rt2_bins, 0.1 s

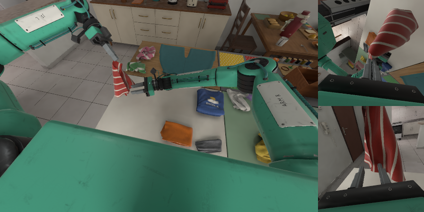R 497 251 1018, -30 94 -17, 95 31 1, 36. L 524 311 1198, -34 -62 -71, 83 15 -53, 2. Base. Head 12 58. Camera 124 17 1501, 51 11 -85, 21 -98 0

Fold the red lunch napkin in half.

0 128 130 128 128 128 128 172 128 128 128 128 128 128 255 128 128 128 128 128
